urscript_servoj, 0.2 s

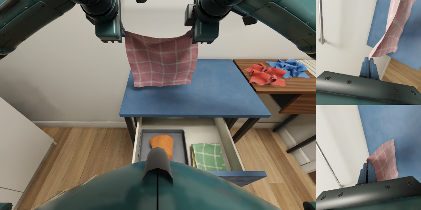R joints 92 32 -66 112 52 -99 -22, 533 -110 447, 76 0 -65, -65 0 -76, 2. L joints 92 33 -65 112 52 -98 -22, 535 110 450, 77 -2 -64, -64 0 -77, 2. Torso joints 293. Base. Head 0 48. Camera 108 0 594, 67 0 -74, 0 -100 0
servoj([1.6143, 0.5671, -1.1509, 1.9616, 0.9120, -1.7353, -0.3764]) # right
rq_move(250) # right
servoj([1.6040, 0.5756, -1.1337, 1.9620, 0.9095, -1.7135, -0.3920]) # left
rq_move(251) # left
set_torso([0.293])
set_base([0.000, 0.000, 0.0000])
set_head([-0.0016, 0.8384])

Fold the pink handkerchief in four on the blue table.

servoj([1.6663, 0.5678, -1.1447, 1.9748, 1.0739, -1.8054, -0.3383]) # right
rq_move(243) # right
servoj([1.6655, 0.5782, -1.1353, 1.9686, 1.0840, -1.7821, -0.3535]) # left
rq_move(255) # left
set_torso([0.292])
set_head([-0.0016, 0.8370])
